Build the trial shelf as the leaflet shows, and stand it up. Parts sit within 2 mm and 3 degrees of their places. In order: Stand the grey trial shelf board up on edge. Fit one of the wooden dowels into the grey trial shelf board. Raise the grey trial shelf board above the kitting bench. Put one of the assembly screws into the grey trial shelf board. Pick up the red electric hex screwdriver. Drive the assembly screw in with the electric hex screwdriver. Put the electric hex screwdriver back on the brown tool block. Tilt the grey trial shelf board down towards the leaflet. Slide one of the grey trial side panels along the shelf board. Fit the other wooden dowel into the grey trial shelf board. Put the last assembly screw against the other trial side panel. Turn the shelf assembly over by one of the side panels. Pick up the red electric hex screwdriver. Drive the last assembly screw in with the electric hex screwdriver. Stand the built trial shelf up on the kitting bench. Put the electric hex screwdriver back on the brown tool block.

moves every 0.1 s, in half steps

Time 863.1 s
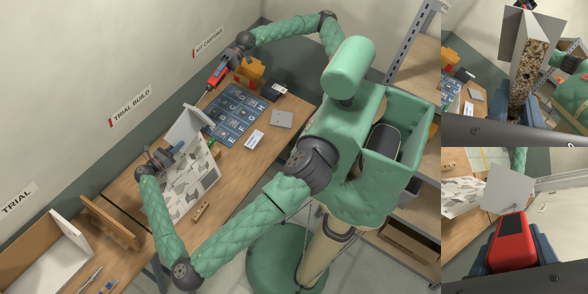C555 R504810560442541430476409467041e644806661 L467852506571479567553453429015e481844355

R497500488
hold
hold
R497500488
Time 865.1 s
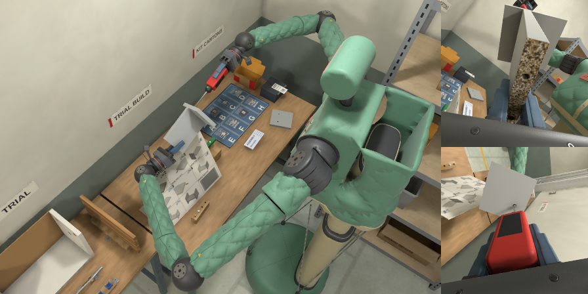C555 R503811559442541430476409466041e643806661 L467851506571479567552452429015e481844355

R497500490
R497500488
hold
hold
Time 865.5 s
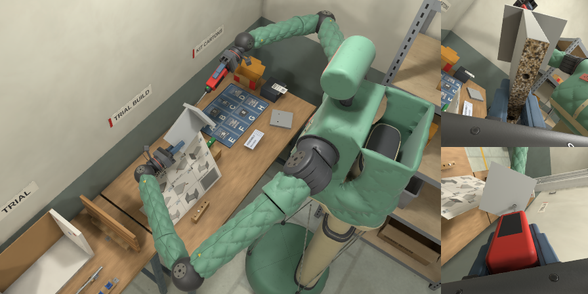C555 R502811559442541430477409466041e642806661 L467851506571479567552452429015e481844355

hold
R497500490
hold
hold
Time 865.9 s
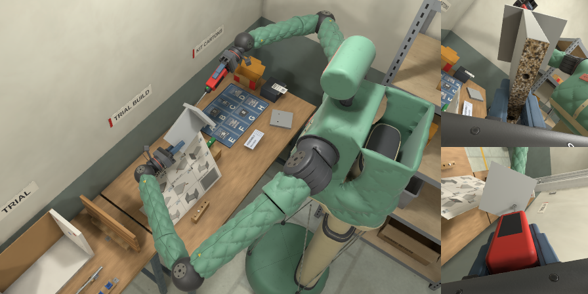C555 R502811559442541430477409466041e642807661 L467851506571479567552452429015e481844355

hold
hold
R499498490
hold
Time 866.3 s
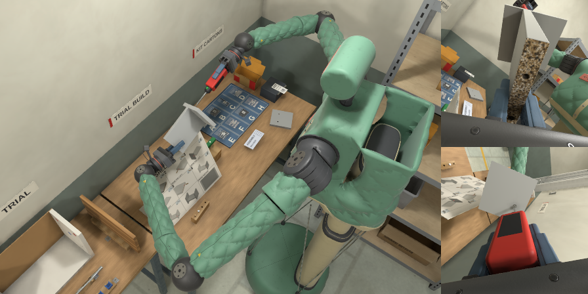C555 R502811559442541430477409466041e642807661 L467851506571479567552452429015e481844355

R497500490
hold
hold
hold
